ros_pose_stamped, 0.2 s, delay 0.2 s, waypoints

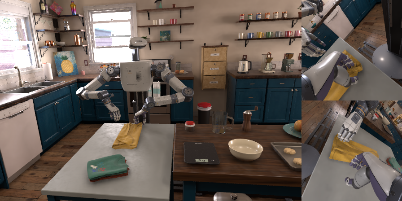R 348 -150 888, -3 -8 -100, 35 93 -9, 42, tips 15 18 124, 21 75 125, 4 76 125, -13 76 121, -28 77 110. L 304 62 832, 0 0 -100, 30 95 0, 36, tips 15 -21 125, 21 -72 126, 4 -72 126, -12 -73 121, -27 -75 109. Base. Camera 1918 366 1481, -96 -12 -27, -12 99 -4
right_pose: {position: {x: 0.3480, y: -0.1497, z: 0.8875}, orientation: {x: -0.178, y: -0.983, z: 0.042, w: 0.009}}
right_gripper: {position: 0.0416}
right_thumb: {thumb_x: 0.0147, thumb_y: 0.0185, thumb_z: 0.1241}
right_index: {index_x: 0.0210, index_y: 0.0746, index_z: 0.1250}
right_middle: {middle_x: 0.0041, middle_y: 0.0756, middle_z: 0.1248}
right_ring: {ring_x: -0.0128, ring_y: 0.0760, ring_z: 0.1214}
right_little: {little_x: -0.0278, little_y: 0.0772, little_z: 0.1095}
left_pose: {position: {x: 0.3039, y: 0.0615, z: 0.8318}, orientation: {x: -0.153, y: -0.988, z: -0.001, w: 0.000}}
left_gripper: {position: 0.0355}
left_thumb: {thumb_x: 0.0152, thumb_y: -0.0214, thumb_z: 0.1247}
left_index: {index_x: 0.0207, index_y: -0.0718, index_z: 0.1256}
left_middle: {middle_x: 0.0038, middle_y: -0.0720, middle_z: 0.1255}
left_ring: {ring_x: -0.0124, ring_y: -0.0727, ring_z: 0.1214}
left_little: {little_x: -0.0274, little_y: -0.0746, little_z: 0.1095}
base: {forward: 0.0000, left: 0.0000, turn_left: 0.000}

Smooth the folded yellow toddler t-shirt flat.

right_pose: {position: {x: 0.3477, y: -0.1496, z: 0.8881}, orientation: {x: -0.178, y: -0.983, z: 0.042, w: 0.009}}
right_gripper: {position: 0.0414}
right_thumb: {thumb_x: 0.0148, thumb_y: 0.0182, thumb_z: 0.1241}
right_middle: {middle_x: 0.0041, middle_y: 0.0756, middle_z: 0.1247}
right_ring: {ring_x: -0.0128, ring_y: 0.0761, ring_z: 0.1214}
right_little: {little_x: -0.0278, little_y: 0.0765, little_z: 0.1095}
left_pose: {position: {x: 0.3039, y: 0.0614, z: 0.8324}, orientation: {x: -0.152, y: -0.988, z: -0.001, w: 0.001}}
left_gripper: {position: 0.0214}
left_thumb: {thumb_x: 0.0153, thumb_y: -0.0333, thumb_z: 0.1226}
left_index: {index_x: 0.0207, index_y: -0.0645, index_z: 0.1244}
left_middle: {middle_x: 0.0038, middle_y: -0.0681, middle_z: 0.1243}
left_ring: {ring_x: -0.0124, ring_y: -0.0647, ring_z: 0.1215}
left_little: {little_x: -0.0275, little_y: -0.0664, little_z: 0.1095}
base: {forward: -0.0001, left: -0.0002, turn_left: -0.001}
